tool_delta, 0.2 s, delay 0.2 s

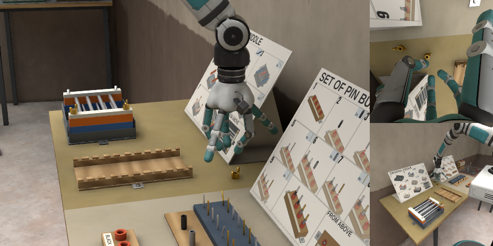R 94 499 1273, -1 100 0, -72 0 70, 29, tips 0 -22 146, 111 -36 130, 13 18 146, -13 18 146, -113 -36 129. Base. Camera 578, 0 33 94, 100 1 0

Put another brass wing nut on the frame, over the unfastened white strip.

R494487525501499479499t500500500i501500498m500500500r499500500l501500501 B500500500
